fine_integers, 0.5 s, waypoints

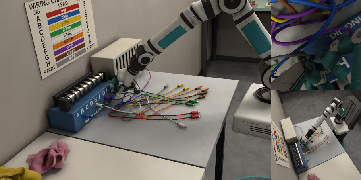R 713 215 50, 62 11 -78, 77 12 63, 17, tips 0 28 100, 26 -8 108, 11 -1 137, -11 -2 136, -26 -9 108. Camera -70 1227 666, 50 -75 -43, -85 -52 -8
71317,21488,5030,17012,19895,7163,1745,0,2794,9981,2555,-785,10816,1124,-124,13659,-1076,-192,13633,-2617,-871,10829

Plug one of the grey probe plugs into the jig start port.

72206,21669,5214,15970,19595,6125,237,0,2785,9989,2565,-794,10832,-688,236,13167,691,136,13121,-2599,-858,10884
